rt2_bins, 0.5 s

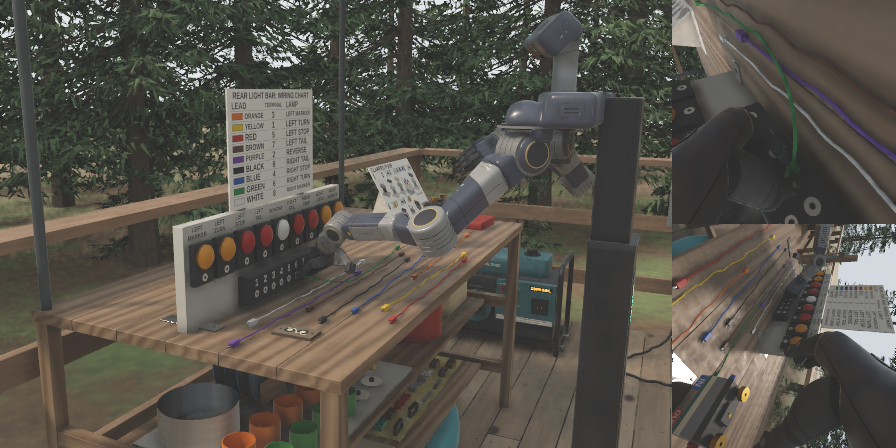R 400 -439 289, 71 0 -71, 0 100 0, 96, tips 15 -12 123, 21 106 124, 4 106 125, -13 107 122, -28 104 102. L 672 238 47, 79 16 -59, 1 96 26, 6, tips 16 -32 124, 16 -61 126, 7 -45 63, -10 -43 56, -22 -42 51. Base. Camera -226 1772 556, 45 -87 -20, -89 -46 0

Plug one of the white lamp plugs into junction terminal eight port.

0 128 128 128 128 128 128 0 128 128 128 128 128 128 128 128 128 128 128 128 128 128 128 125 129 129 128 128 130 221 127 130 128 127 126 127 128 128 136 127 128 135 128 129 133 128 128 128
